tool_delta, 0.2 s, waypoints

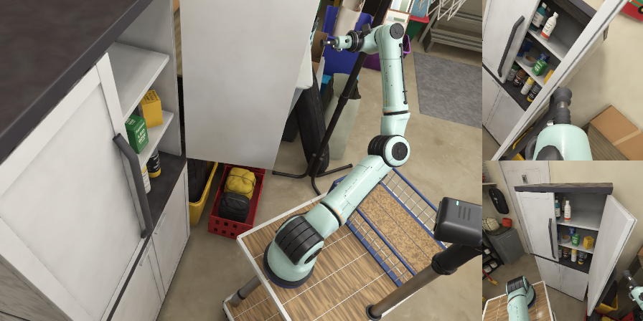R 321 584 988, -97 1 -22, -16 -74 65, 40. Camera 2093, 8 77 63, 100 -10 0

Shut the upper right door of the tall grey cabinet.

R470527514510513500500
